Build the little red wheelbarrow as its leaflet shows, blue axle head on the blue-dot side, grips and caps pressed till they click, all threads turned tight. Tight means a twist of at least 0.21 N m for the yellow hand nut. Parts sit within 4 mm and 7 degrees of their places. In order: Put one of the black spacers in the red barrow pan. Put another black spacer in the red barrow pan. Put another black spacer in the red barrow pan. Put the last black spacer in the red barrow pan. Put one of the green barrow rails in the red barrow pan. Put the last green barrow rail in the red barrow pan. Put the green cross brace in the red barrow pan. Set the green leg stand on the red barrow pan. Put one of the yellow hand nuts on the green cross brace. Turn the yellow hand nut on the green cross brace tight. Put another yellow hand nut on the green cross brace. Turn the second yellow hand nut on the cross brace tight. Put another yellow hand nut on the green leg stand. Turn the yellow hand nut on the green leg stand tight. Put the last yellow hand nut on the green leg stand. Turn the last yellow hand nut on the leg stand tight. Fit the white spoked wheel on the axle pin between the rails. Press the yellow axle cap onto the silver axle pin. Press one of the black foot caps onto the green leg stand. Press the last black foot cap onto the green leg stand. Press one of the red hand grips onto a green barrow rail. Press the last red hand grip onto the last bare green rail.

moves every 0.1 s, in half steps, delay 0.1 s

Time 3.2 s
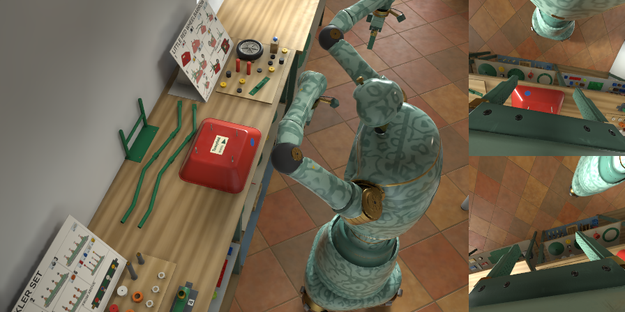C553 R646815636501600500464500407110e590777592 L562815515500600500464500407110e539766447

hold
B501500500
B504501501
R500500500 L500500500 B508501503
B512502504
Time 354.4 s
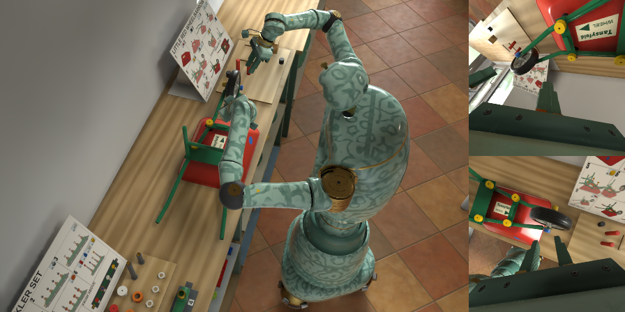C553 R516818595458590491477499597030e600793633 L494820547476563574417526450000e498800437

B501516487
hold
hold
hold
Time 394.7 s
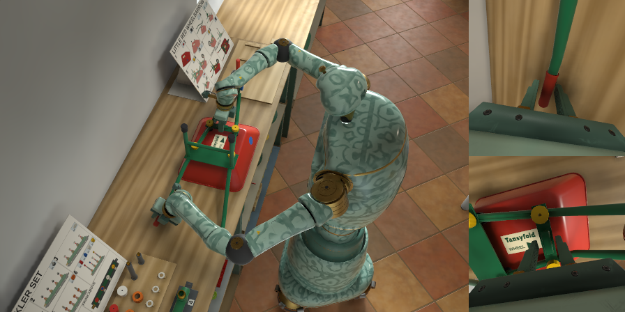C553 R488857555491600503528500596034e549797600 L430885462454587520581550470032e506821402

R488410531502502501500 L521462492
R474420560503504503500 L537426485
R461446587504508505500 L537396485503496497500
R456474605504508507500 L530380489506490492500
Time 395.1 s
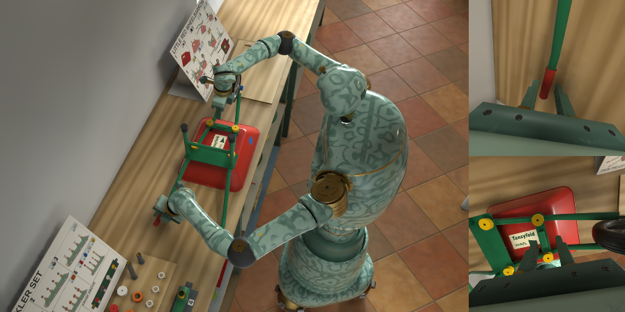C553 R484840564489599504530500595034e551788602 L435874460454587520582550471032e509814395

R455492616505508509500 L519372494509486487500
R460498620505508509500 L513368496510484485503
R471500621507510508500 L510366499512482484500
R482500624507510510500 L509364502512480484500
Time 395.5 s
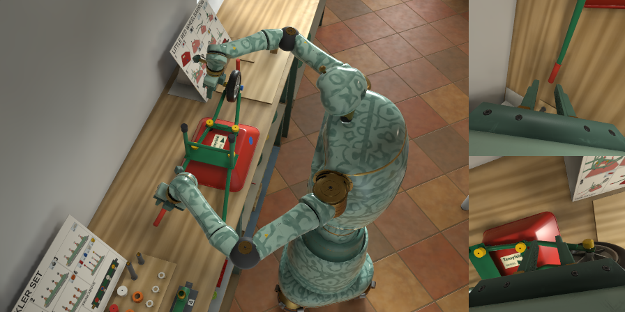C553 R476838589484598508536498593034e554788605 L439847458459589521588544483035e509803393

R496500626507510510500 L511364503512478484500
R506500625507510510500 L517366501513476481500
R516498625505510511500 L535372500515470475500
R526498622505510511500 L556380498518462470500
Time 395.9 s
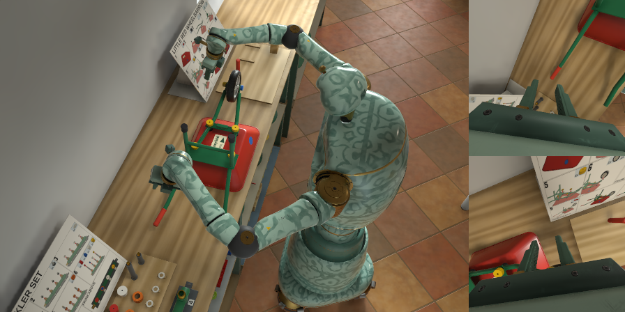C553 R475838615478597514543497590034e561790611 L441819458467591524594533503035e507790397

R537498618507510510500 L585404498519454465500
R546498614507508510500 L612430496517448459500
R558498606505508511500 L628460496516446456500
R568498603505510509500 L637484499513442452500
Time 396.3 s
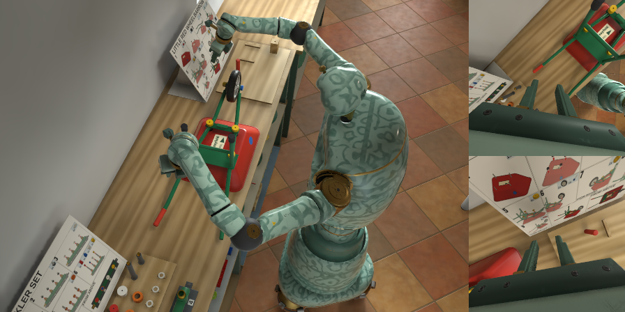C553 R484838641472594519549497587034e573792620 L460801458483594528592505539035e511783393

R577502598505510509500 L641496511511436447500
R577508590505508511500 L635498527507428439500
R569534578503510512500 L618500546501424433500
R557564565503510512500 L600498562496422430500
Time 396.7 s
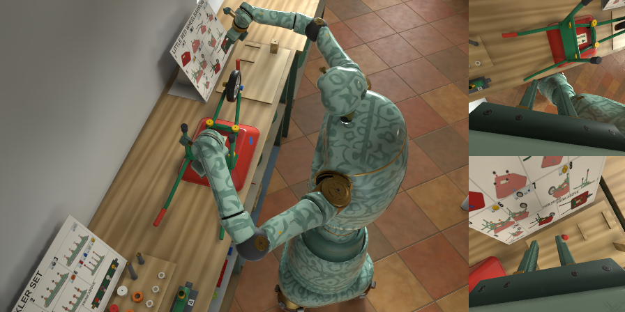C553 R500839661466591524555498583034e589796627 L489799462505594532557471577035e512787391

R532590538505508511500 L575498578489422428500
R510602514505506509500 L554498590485426429500
R500592500502504506500 L529496604481428428500
R499570498 L505496617477430430500
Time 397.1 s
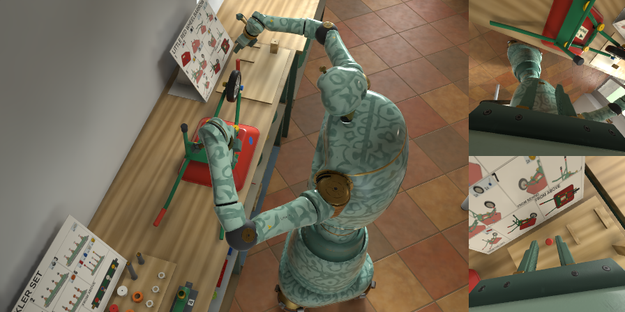C553 R506859668462588529560500580034e595805629 L503799479533587536489466593035e502793407

R500538500 L482496624474438435500
L463496623473448443500
R501498498 L452496620472454448500
L447496616473458452500
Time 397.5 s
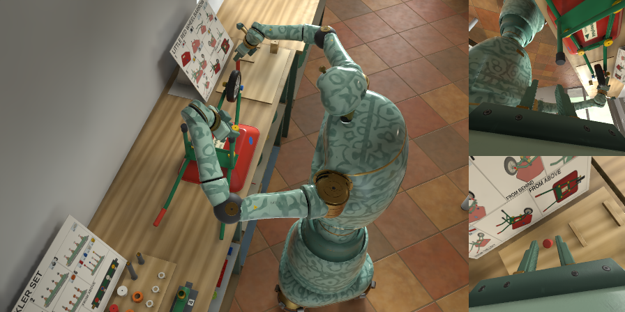C553 R505866668461588529560500580034e594807628 L498798505555574539441501581035e496793433

L449498603477464459500
L458498585482470468500
L477498549491482484500
L492500517497494497500
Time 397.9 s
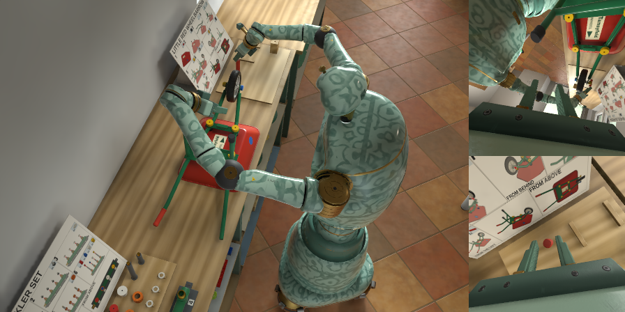C553 R505866668461588529560500580034e594806628 L488797525565563541429532563035e499788453

R501498498 L498500501500498500500
hold
hold
R500512500 L511518507
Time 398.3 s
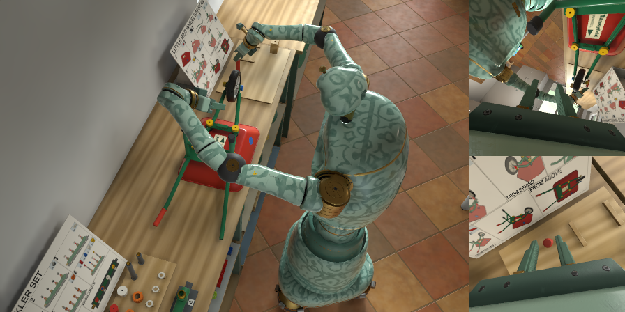C553 R505866668461588529560500580034e594807628 L488798526565563542428533562035e499788454

R501524498 L523540514501500502500
R499528498 L523550516e491556492
R500522500500502500500 L518546511
L512536507
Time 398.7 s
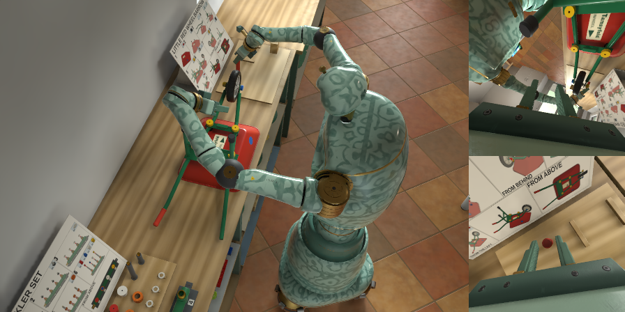C553 R505871668461588529560500580034e593809628 L492806528565564542428532562035e498798452

R502502499500500500466 L509524503
L506510500
hold
hold
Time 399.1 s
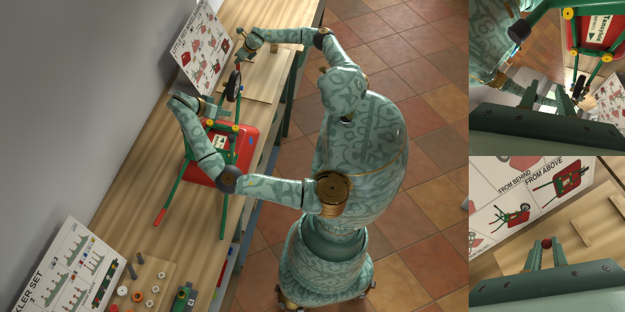C553 R505872668462588529560500580020e593809628 L493810529565564542428532562035e497801452

R502492499
R502458499
R504420493
R520406461494504502500
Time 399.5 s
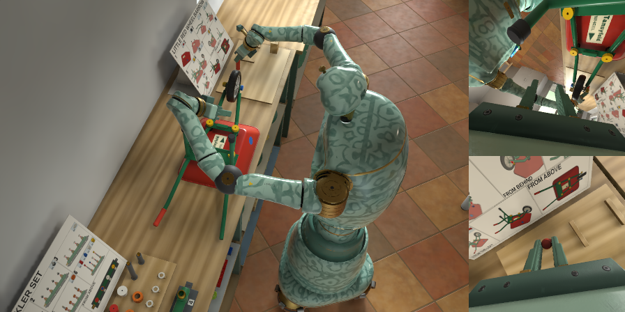C553 R506863667461588529560500580020e595806629 L493810529565563542428532562035e497801452

R537412427488506501500
R549428404486508502500
R554444392484508503500
R551456385480510504500
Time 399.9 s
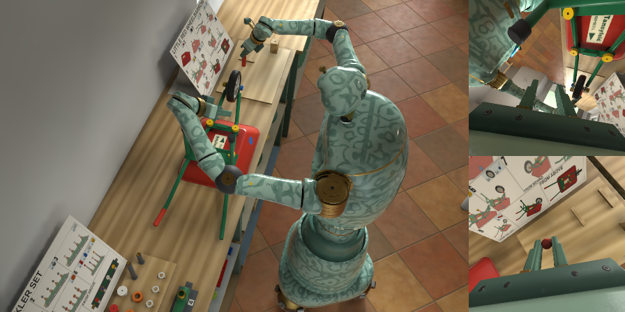C553 R515848649460589524565509576020e609801630 L493810529565563542428532562035e497801452

R548458380480510502500
R537458379480510502500
R528456375480510502500
R519456373479510500500e488486501
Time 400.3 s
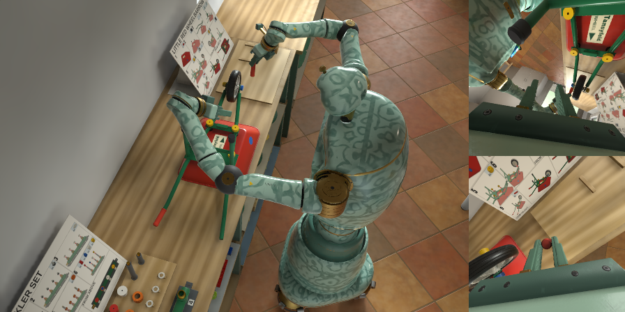C553 R523839623459590514570521568020e615800630 L493810529565563542428532562035e497801452

R513456373477510500500e475480501
R504456372477512500500e458476500
R496456372479512500500
R487454372479510500500
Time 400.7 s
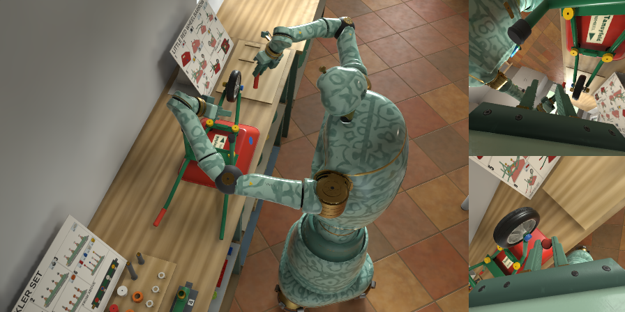C553 R523829596459591504575532558020e607795630 L493810529565564542428532562035e497801452

R480454375479510500500
R471456375479510500500
R462456378479512500500
R452456381480510502500
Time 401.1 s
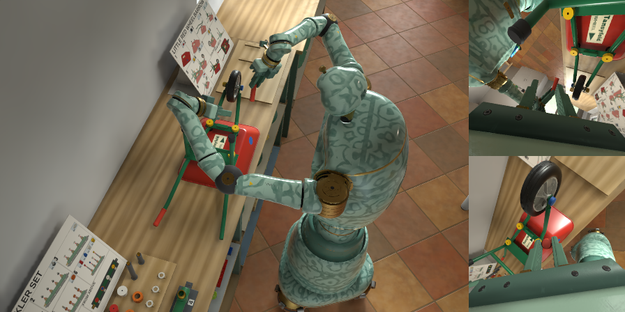C553 R517820570458591494579539547020e587789625 L493810529565564542428532562035e497801452

R445456383479510500500e395466448
R439458387481510499500
R437460392482510501500
R440464403484508501500
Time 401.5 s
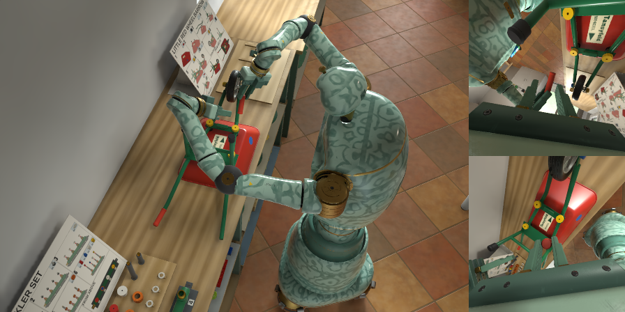C553 R504811546458590485583544535020e565783613 L493810529565564542428532562035e497801452

R451470420485506500500
R471480452
R490492482496502501500
hold
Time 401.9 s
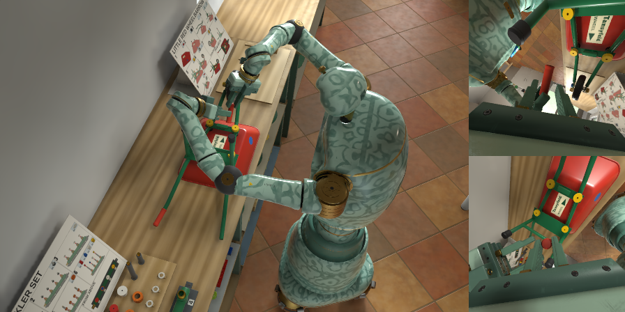C553 R497807536458589481584546529020e557781605 L493810529565563542428532562035e497801452

hold
R502500499 L515512508
L528524517502500499500
L532526518
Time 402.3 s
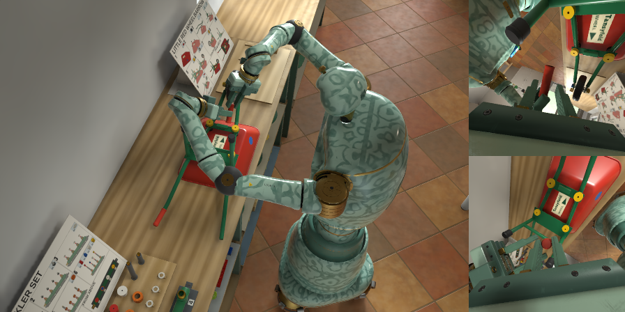C553 R497807536458588481584546529020e557781605 L496813531565563543428532562035e497804452

L527522513
L515512508
L505504503500502500465
hold
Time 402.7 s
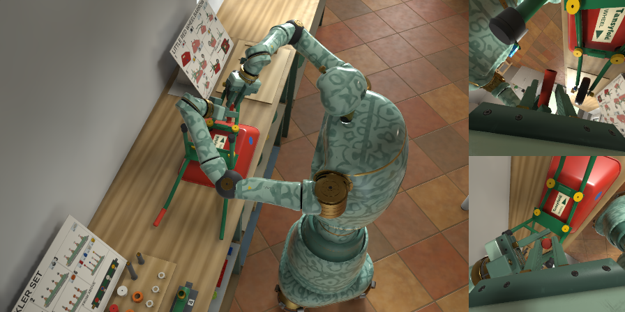C553 R497807536458588481584547529020e557781605 L499816533565563542429532562020e498808452

L500500500500500500500
hold
hold
L502498499
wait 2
R502500499500500500512
hold
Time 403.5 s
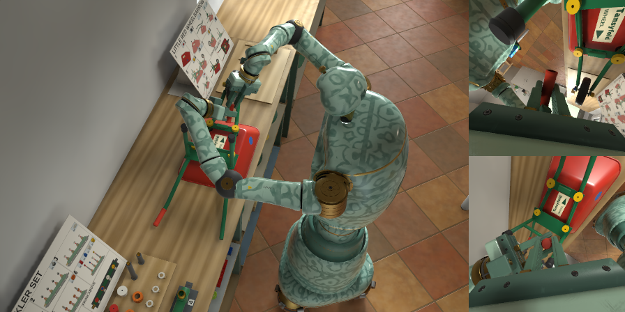C553 R497807536458588481584546529022e557781605 L499816533565563542429532562020e498808452

hold
R500498500
R507484502
R519462507
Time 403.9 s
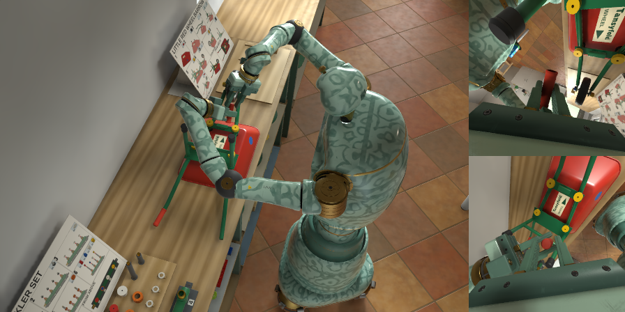C553 R498806536458588481584546529032e557781605 L499816533565563542429532562020e498808452

R526450511
R524450512
R521458515504494501500 L487500483509512510500
R517470522513484500500 L461502453524534526500
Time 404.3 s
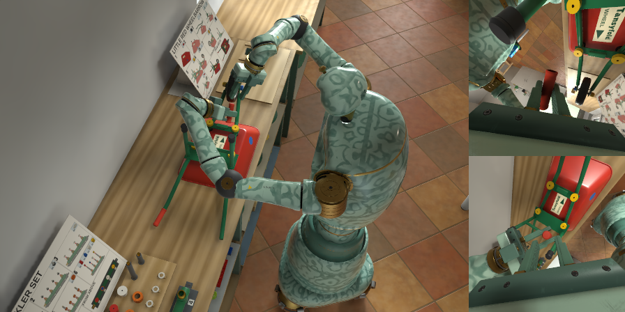C553 R503796539457588481583547531032e561775606 L498816532565564542430528566020e497807451

R504508528523472500503 L441502428537554539500
R480562531534458501500 L431502414543566548500
R464602534539450499500 L429502408546572551500
R460614535541446496500 L435502407546574551500
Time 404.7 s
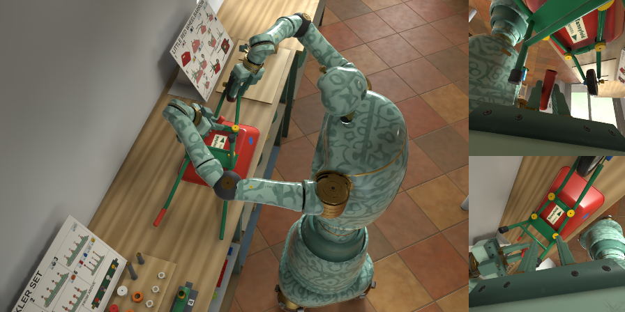C553 R500807545462592490570535562035e561776607 L484817515560573534465485593020e496797443

R460612533541446496500 L445502406544576550500
R462610532540446494500 L455502405541580546500
R465610529536450494500 L463502404538582545500
R470610526528460496500 L472502404535584542500
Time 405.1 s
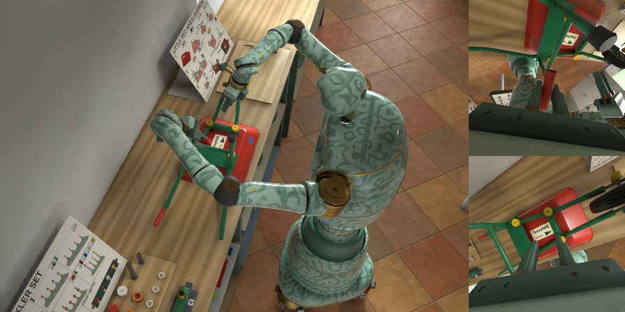C553 R491831553468595504540510591035e556782605 L474818494550582526530455584020e497788431

R482600516520472496500 L481502401535588540500
R493580506 L487500400533588540500
R500550500 L494500393531586541500
R502522499501500502500 L503500384528584538500
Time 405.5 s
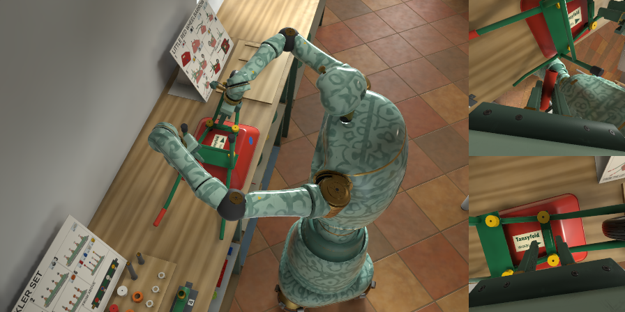C553 R488848555469595509529500596035e553790604 L470818473538591519584458534020e501783414

L516500378524574532500
L531500378518556524500
L545504383511538516500
L554510388506520507500
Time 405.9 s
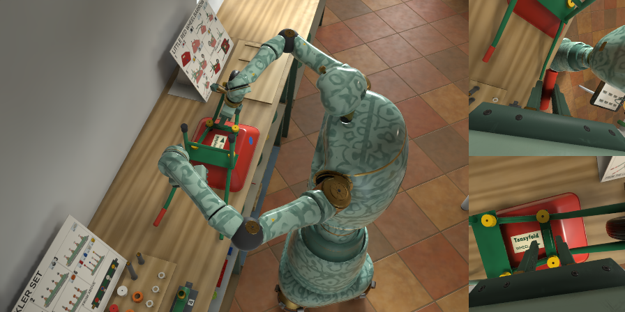C553 R488849555469595509528500596035e553790604 L476819447528594518596474489020e513784390

L557534404
L552568422
L538598445
L524616468
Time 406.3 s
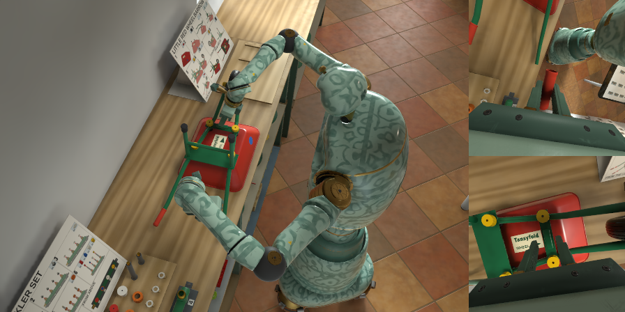C553 R488849555469595509528500596035e553790604 L487832429528594518596474486020e526793375

L513622486
L507626496
L504626501
L501624504
